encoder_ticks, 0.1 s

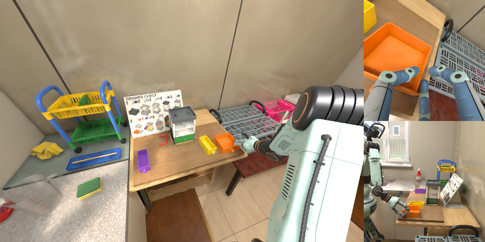R joints 50 32 119 -68 -47 120, 464 -328 72, 82 0 -57, 0 -100 0, 22, tips 0 -19 147, 16 9 146, -16 9 146. Torso joints 290. Base. Camera 54 184 653, 76 -24 -61, -30 -95 0
2611,2410,3405,1279,1518,3417,22,0,-19,147,16,9,146,-16,9,146,290,0,0,2048

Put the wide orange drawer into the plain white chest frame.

2608,2428,3404,1297,1513,3394,22,0,-20,147,16,9,146,-16,10,146,290,0,0,2048
